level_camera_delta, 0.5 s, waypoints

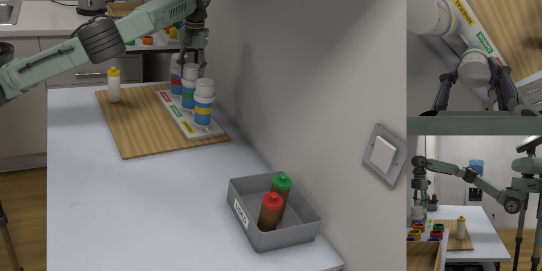R -1 481 1166, 0 100 0, -97 0 26, 56. Base. Camera 652, 4 53 85, 100 -8 0

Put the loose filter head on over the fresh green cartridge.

R499502499500505500512 B500500500
